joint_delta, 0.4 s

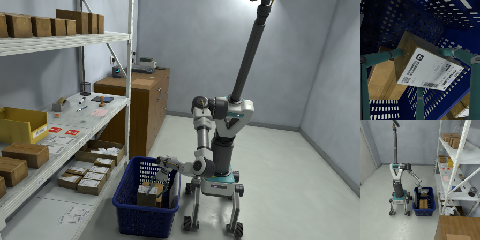R joints 84 -10 138 121 -11 -60 -55, 195 -459 261, 0 -37 -93, 1 -93 37, 86, tips 0 -47 199, 42 25 200, -45 27 199. Torso joints 42. Base. Camera 1591 -294 1355, -94 -2 -35, -6 99 10

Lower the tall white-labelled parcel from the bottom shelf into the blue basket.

R406502516301564631515485t500505500i480495497m522494498 B500500500
